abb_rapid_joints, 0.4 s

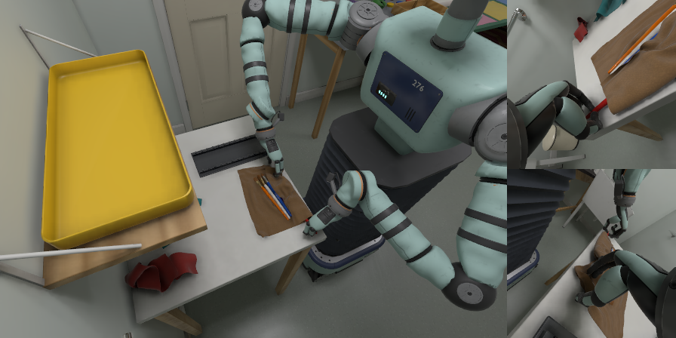R joints 89 59 -112 114 107 -19 -31, 384 -105 17, 0 0 -100, 0 100 0, 40, tips 12 13 104, 17 65 105, 3 66 105. L joints 36 44 -62 130 48 -121 130, 375 140 -1, 0 0 -100, -98 -21 0, 0, tips 15 -30 91, 16 -44 91, 5 -38 52. Torso joints 227. Base. Camera 676 337 709, -26 -53 -80, -91 40 3
T_ROB_R: MoveAbsJ [89.3,58.5,-112.3,113.9,106.8,-18.5,-30.9], vmax, fine, tool0;
T_ROB_R: g_MoveTo 39.7;
T_ROB_R: Set_thumb [12.2,13.4,104.5];
T_ROB_R: Set_index [17.5,65.3,105.0];
T_ROB_R: Set_middle [3.4,66.1,104.9];
T_ROB_L: MoveAbsJ [35.8,44.0,-62.4,130.1,47.8,-120.8,130.2], vmax, fine, tool0;
T_ROB_L: g_MoveTo 0.0;
T_ROB_L: Set_thumb [15.2,-30.3,91.0];
T_ROB_L: Set_index [15.8,-44.3,91.1];
T_ROB_L: Set_middle [5.4,-37.7,52.2];
Set_torso [227.1];
Set_base [0.0,0.0,0.0];

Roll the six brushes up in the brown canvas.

T_ROB_R: MoveAbsJ [91.1,60.8,-110.5,115.6,110.1,-21.6,-31.1], vmax, fine, tool0;
T_ROB_R: g_MoveTo 40.3;
T_ROB_R: Set_thumb [12.3,13.5,104.5];
T_ROB_R: Set_index [17.5,64.8,104.9];
T_ROB_R: Set_middle [3.4,66.3,104.9];
T_ROB_L: MoveAbsJ [36.7,41.7,-63.2,129.4,48.6,-123.3,131.7], vmax, fine, tool0;
T_ROB_L: Set_thumb [16.7,-38.8,87.7];
T_ROB_L: Set_index [17.8,-35.3,84.1];
T_ROB_L: Set_middle [5.4,-37.7,52.1];
Set_base [-0.1,0.0,0.0];
